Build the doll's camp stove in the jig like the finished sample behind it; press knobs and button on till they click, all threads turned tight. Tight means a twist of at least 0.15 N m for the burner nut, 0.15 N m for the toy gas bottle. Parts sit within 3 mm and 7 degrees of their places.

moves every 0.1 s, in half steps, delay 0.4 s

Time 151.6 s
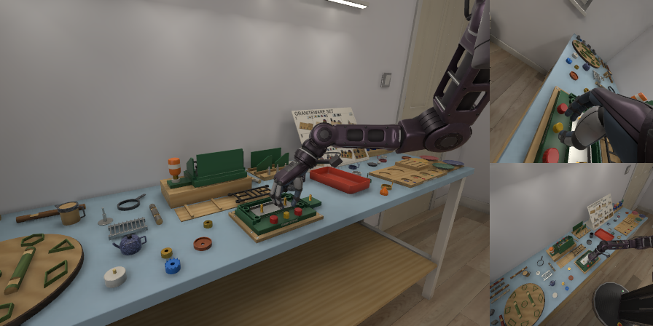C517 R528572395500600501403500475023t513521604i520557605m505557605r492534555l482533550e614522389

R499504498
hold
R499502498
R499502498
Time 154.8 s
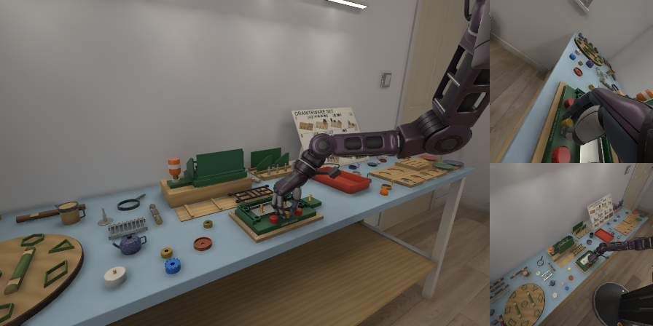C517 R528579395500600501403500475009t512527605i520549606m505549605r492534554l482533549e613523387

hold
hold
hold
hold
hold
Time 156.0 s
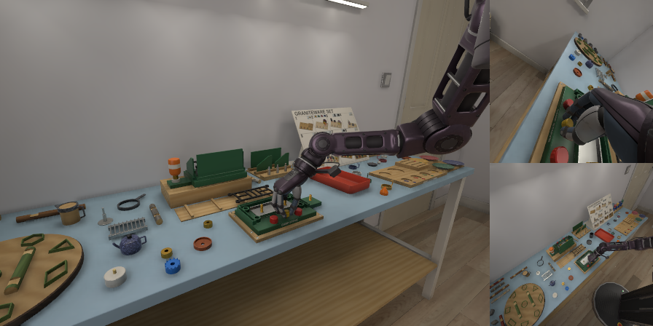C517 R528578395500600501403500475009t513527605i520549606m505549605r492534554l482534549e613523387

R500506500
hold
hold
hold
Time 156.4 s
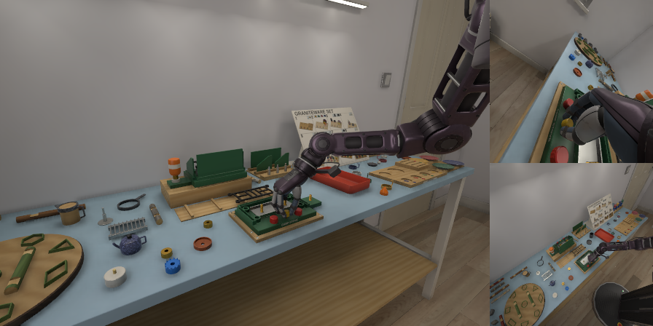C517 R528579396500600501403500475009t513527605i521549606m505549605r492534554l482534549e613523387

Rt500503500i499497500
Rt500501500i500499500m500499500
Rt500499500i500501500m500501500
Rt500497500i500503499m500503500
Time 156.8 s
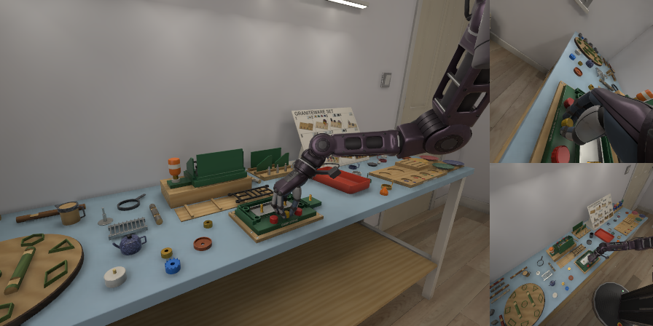C517 R528579396500600501403500475009t513527605i521549606m505549605r492534554l482534549e613523387

R499500498t500495500i500505500m500506500
Ri500507499m500506500r500500501l500500501
Rt500498500i499505500
Ri499502500
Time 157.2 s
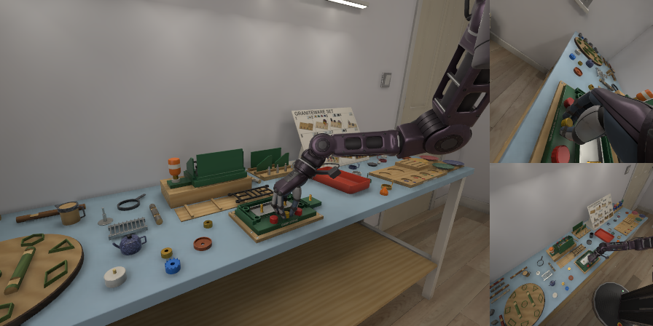C517 R529579396500600501403500475011t513526605i521550606m505550605r492534554l482534549e613523387

R499498498i499500500r500500501
R499488498
R501474497498498504500l500499500
R502464499496498515500
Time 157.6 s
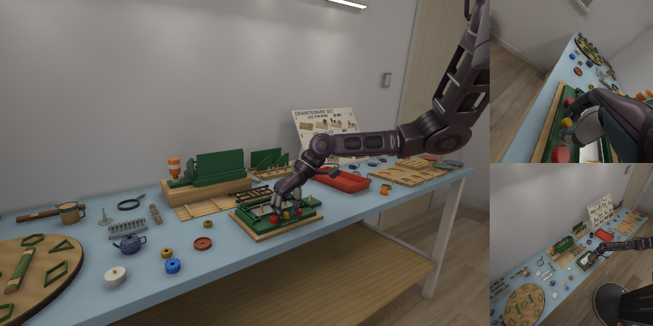C517 R528579396500600501403500475021t513522605i520557606m505556605r492534555l482533549e613523387

R504462499493500529500t499500500
R504470499491500540500e546492490
R506484498489500544500e543496485
R504498499491500533500
R501508502495502521500
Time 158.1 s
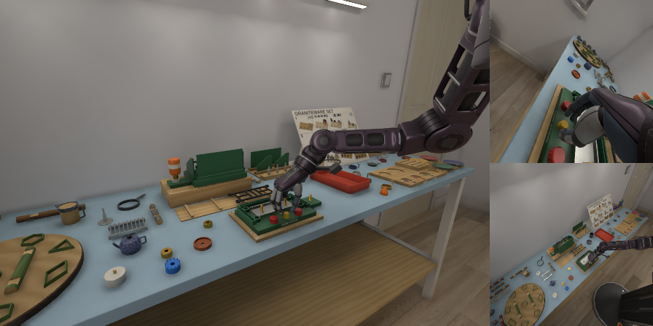C517 R528576395497600499403497474021t513523605i520556606m505556605r492534555l482533550e615522388

hold
hold
R499500498
hold
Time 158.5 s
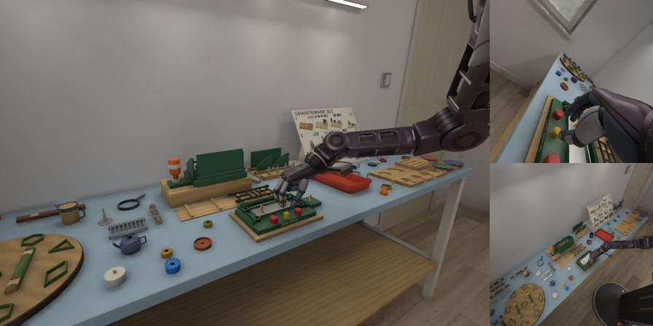C517 R529571395472596493407471475021t512522605i520556606m505556605r492534555l482533550e622521386

hold
Rt504501500i501504500m500501500
Rt524512497i501516501m500510503r500500504l501500501
Rt540528487i502539495m500536502r498508529l500499511
Rt539543473i502554481m499560490r494543545l494518534
Rt518550464i501543480m498558480r493579528l485554532
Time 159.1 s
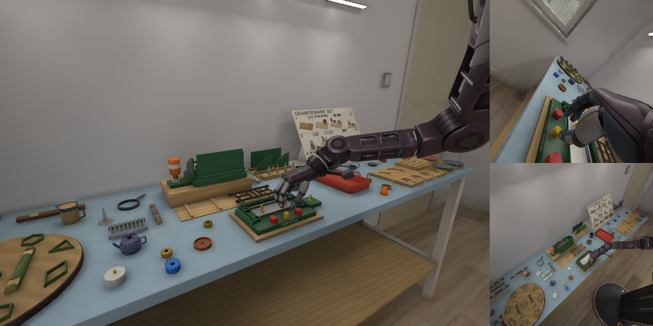C517 R529573396469595492408468476021t512522605i520556606m505556605r492534555l482533550e623521386

Rt496542467i500525483m498535481r493580499l483567513
Rt492524480i500509492m499513489r499552481l486553491
Rt495508493i499500500m500502498r501515490
Rt500494503i495482514m499486509r502498502l498505495
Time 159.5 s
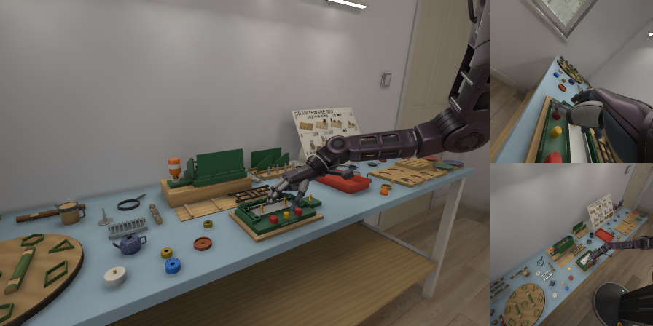C517 R529573396469595492408468476036t556553589i522602597m505602605r488552595l481537573e623521386

Rt495482511i492454522m499441513r502459517l501487508
Rt484470511i494434517m501417487r505425500l510451509
Rt473463502i497442506m502431463r506424469l516435484
Rt475469495i500464498m503467461r504453459l514449467
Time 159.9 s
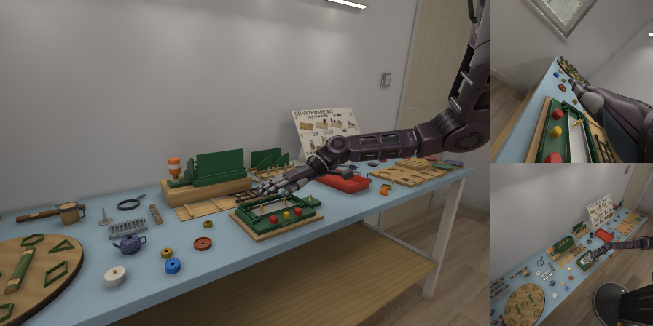C517 R529572396469595492408468476021t551584564i521613589m504622592r485618586l464600575e623521386

Rm501493479l509479467
Rt491490496i501494498m500499493
Rt496498498i500498499r500499495l501500495
R500502500t499499499i500499500r500500496
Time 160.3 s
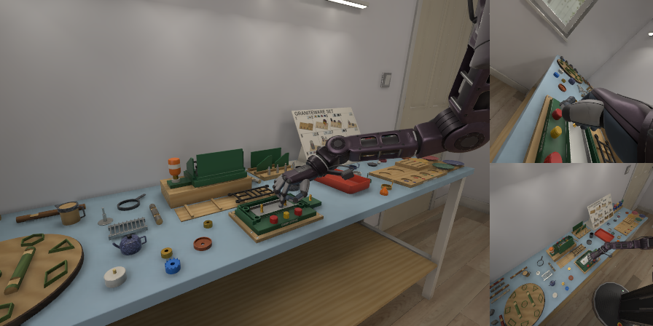C517 R529573396469595492408468476000t531553573i514550607m505539575r491538577l475541576e623521386

R501504502t499499499i499500500r500501496
R499506503i500499500
R498508501
R499510498
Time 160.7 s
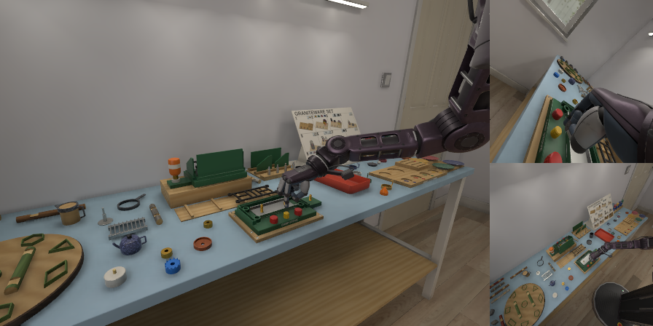C517 R529573396469595492408468476000t519539569i514541604m505537563r491533558l481532551e623521386

R499512498
R501518497
R500528500
R503534498
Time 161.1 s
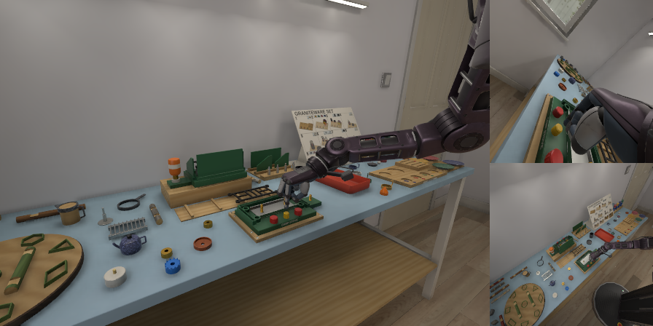C517 R529574396469595492408468476000t518538568i514540605m505537562r491534556l481532550e622521385

R507532500
R506534501
R498534501
R493534500
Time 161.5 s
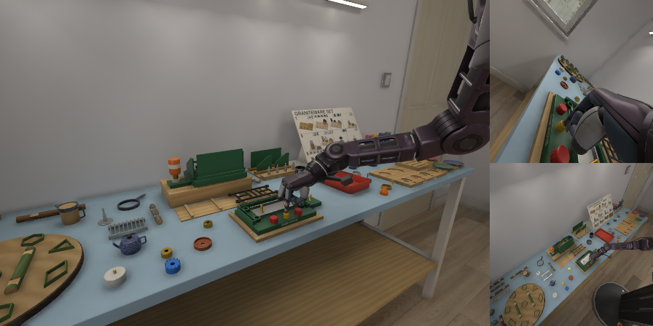C517 R529577396468594492409467476000t518537568i514541605m505537562r491534556l481532550e621522385

R494534495
R501542494i500498499
R505560497
R506568498i500498499
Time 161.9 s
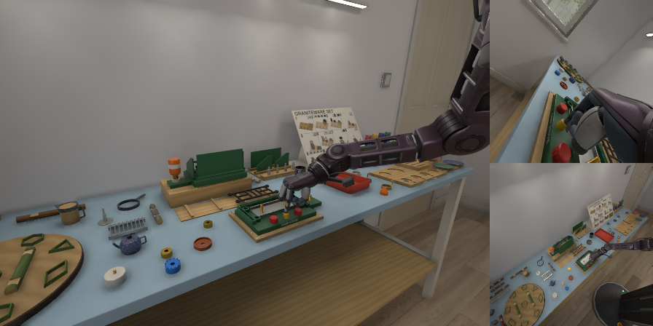C517 R529577396466594492409466476000t518537568i514542605m505537562r491534556l481532550e621522384

R495504503500500500500
Ri501494498
R492504503
Ri501497499
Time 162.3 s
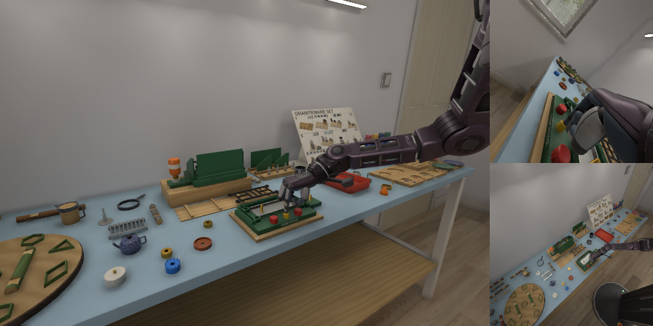C517 R529577396466594492409465476000t518537568i514542605m505537562r491534556l481532550e620523384

Ri500498499
R502506499501500497500
R499504498
R499502498
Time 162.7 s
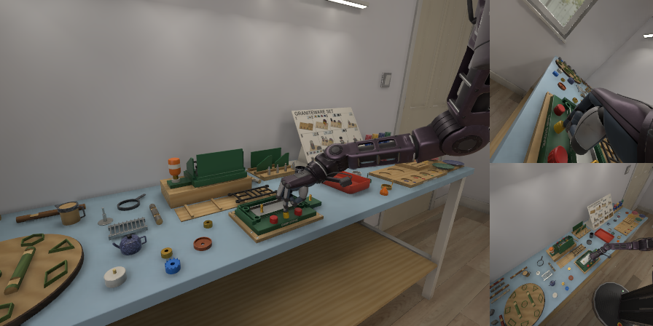C517 R528576397465593491410464477000t518537568i515538604m505537562r491534556l481532550e621523384

R499500498
R502498499
R506488498502500496500
R509480496501500494500i500500501
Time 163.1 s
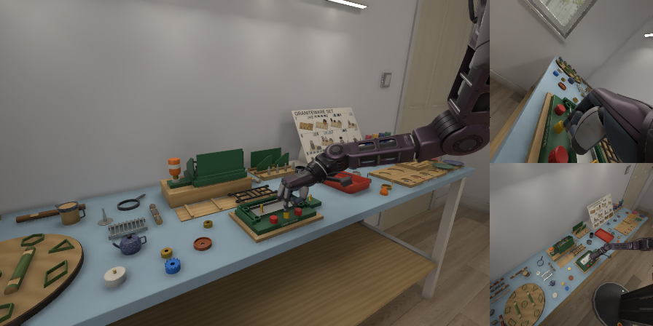C517 R528576397466594492409465477000t518537568i515538604m505537562r491534556l481532550e621523384

Ri500501501
Ri499503501
hold
hold
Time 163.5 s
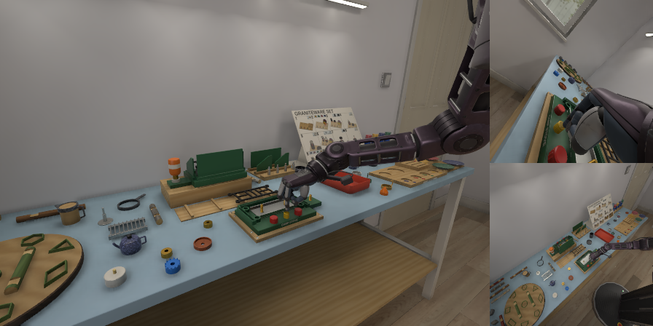C517 R529575397467594492409466476000t518537568i515537603m505537562r491534556l481532550e622522385

hold
hold
R497498499501498497500
R496496498503498491500
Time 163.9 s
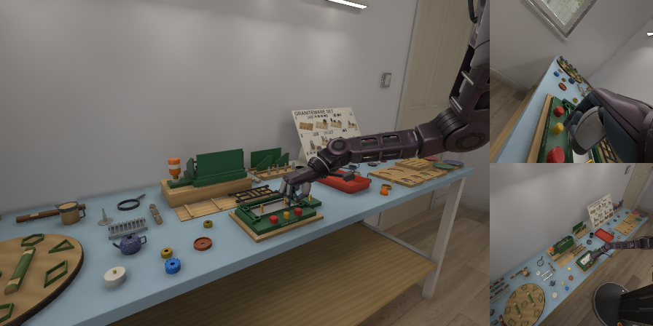C517 R530574396468594492408467476000t518537568i515540604m505537562r491534556l481532550e623521386

R493494497505498479500
R491490494507500468500
R489488495511500459500
R489488495510500462500
R492490498509502470500
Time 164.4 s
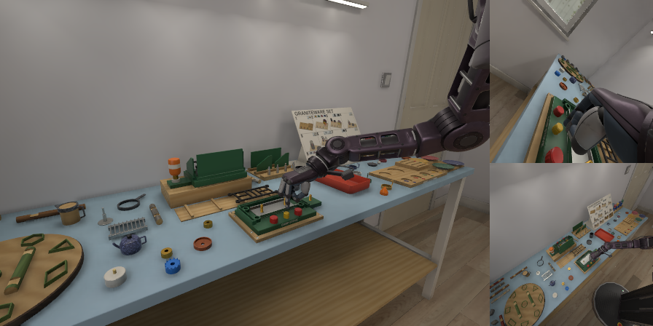C517 R529573396474596493407473475000t518537568i514540604m505537562r491534556l481532550e622521387

R496494498505502482500
hold
hold
hold
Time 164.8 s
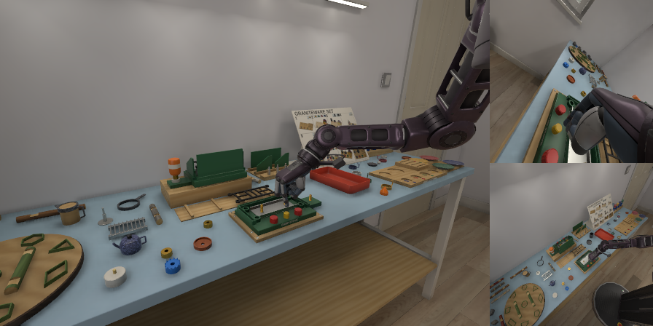C517 R528572396497600499403497474000t518537568i514540604m505537562r491534555l481532550e616520390

hold
Rt499500506i499507502m500500503
Rt498493524i500523504m499504519
Rt496472536i502537503m499521536
Rt496457529i506541498m500541537
Rt497460514m503549524l501501500
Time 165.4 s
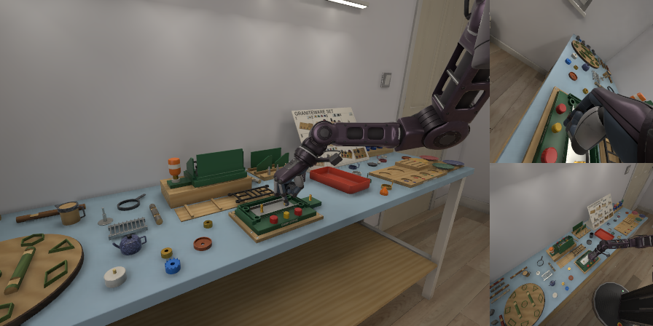C517 R528571396500600500403500475000t518537568i514540604m505537562r491534555l481532550e615521391

Rt498474501i504515496m501532508
Rm500518501
Rt500495499
Rt500505501i500498500m500495500
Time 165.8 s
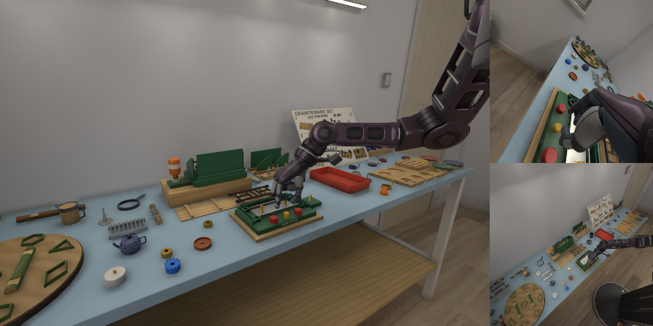C517 R528571396500600500403500475050t514508604i517579607m505563602r491534555l481532550e615521390

Rt500516501i500490500m500489500
R499502498m500489500
Rt500512500m500488500
Rt500511500i500494499m500488500
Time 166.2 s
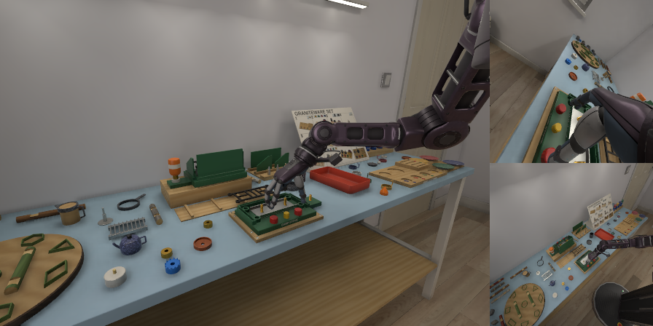C517 R528571396500600500403500475080t512490603i520585605m505588605r491534555l482533550e615521390

Rt500513500i500490500m500488500
Rt500512500i500489500m500488500
Rt500509500i500489500m500489500
Rt500503500i500495500m500494500
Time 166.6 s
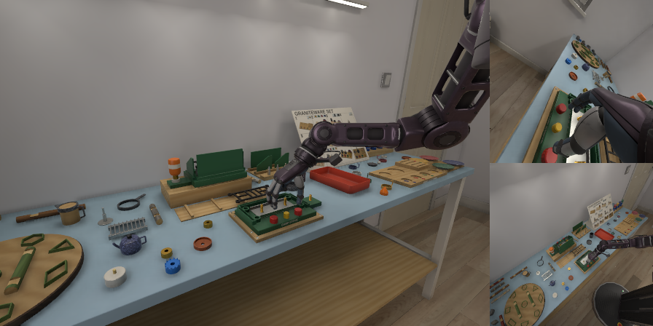C517 R528572396500600500403500475055t513507605i520575606m505574606r491534555l482533550e614521390

Rt500502500i500494500m500496500
Rt500501499i500498499m500498499l500500499
Rt500501500i500497500m500499500l500499500
hold
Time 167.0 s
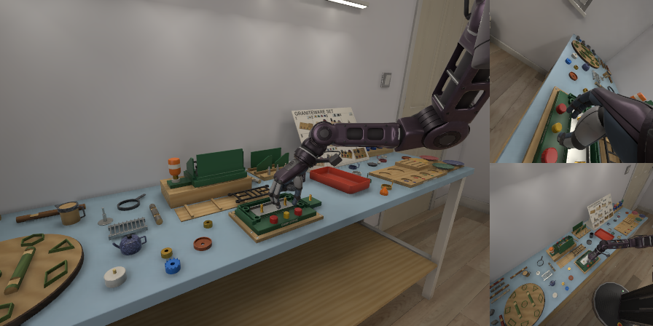C517 R528571396500600500403500475031t513519605i520564606m505561606r491534555l482533550e614521390

hold
R501502497l501500500
hold
R501504497
hold
R499504498
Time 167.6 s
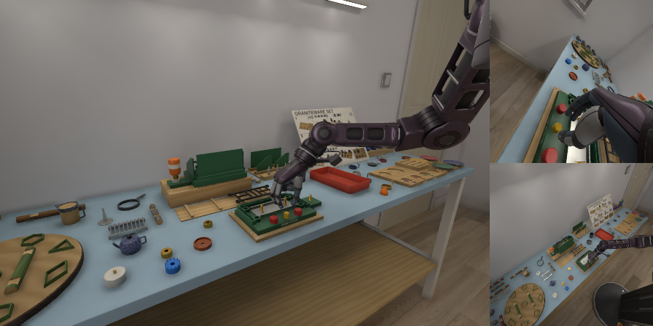C517 R528571396500600500403500475024t513521605i520558606m505558605r491534555l482532550e614521390

hold
R499504498
hold
R499504498
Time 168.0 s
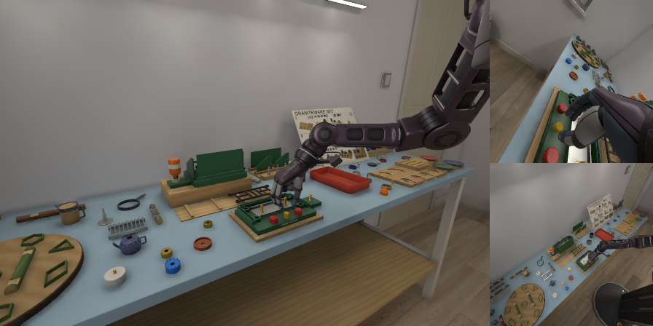C517 R529572396500600500403500475024t513521605i520558606m505558606r491534555l482532550e615521390

hold
R499502498
R499502498
R499504498
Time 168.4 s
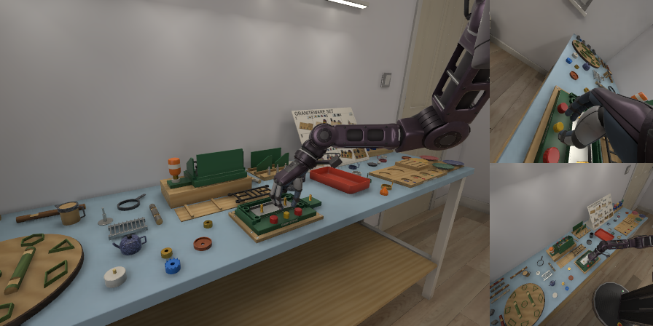C517 R528573396500600500403500475024t513521605i520558606m505558606r491534555l482532550e614521390

R501504497
R501504497
R499504498
R499506498
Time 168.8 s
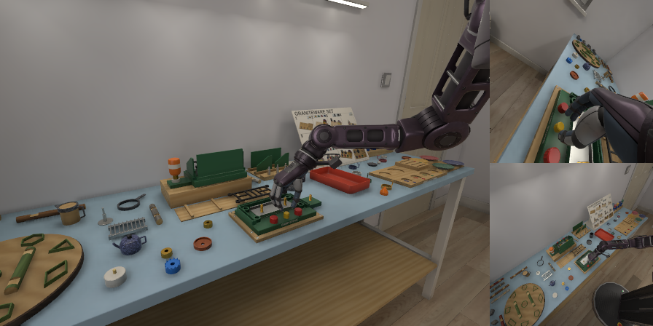C517 R528573396500600500403500475024t513521605i520558606m505558606r491534555l482532550e614521390

R499514498
R499522498
R499526498
R499524498
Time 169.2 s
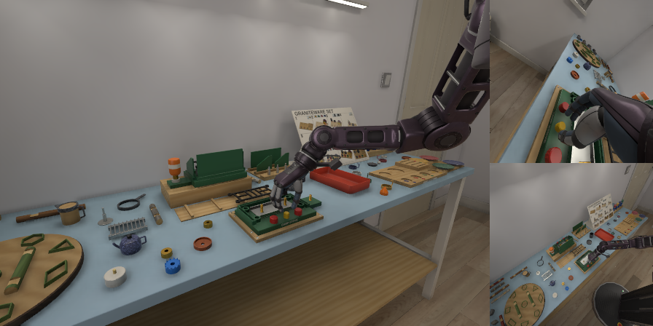C517 R529574395500600500403500475024t513521605i520558606m505558606r491534555l482532550e614521390

R499516498
hold
hold
Rt500506500i500494500m500495500
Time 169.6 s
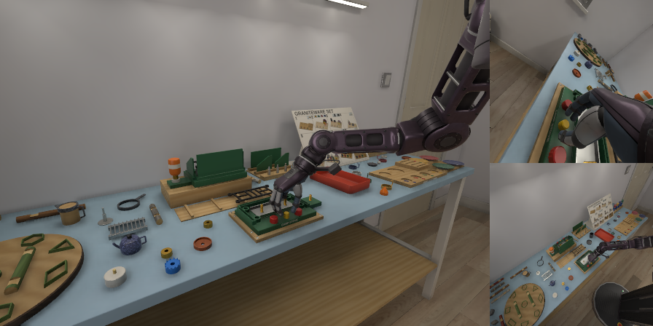C517 R528578396500600500403500475024t513521605i520558606m505558606r491534555l482532550e613522389

Rm500494500
Rt500506500i500493500
Rt500506500i500493500m500494500
Rt500505500i500494500m500494500
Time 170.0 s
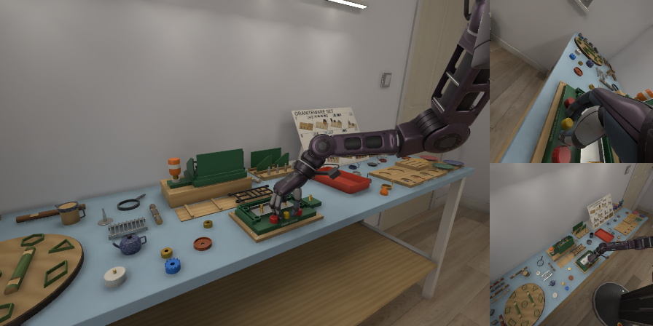C517 R528580396500600500403500475023t513522605i520557606m505557606r491534555l482532550e613522388

Rt500501499i500498499m500494499
Rt500504499i500496499m500498499
Rm500500499r500500499l500501499
Rr500500498
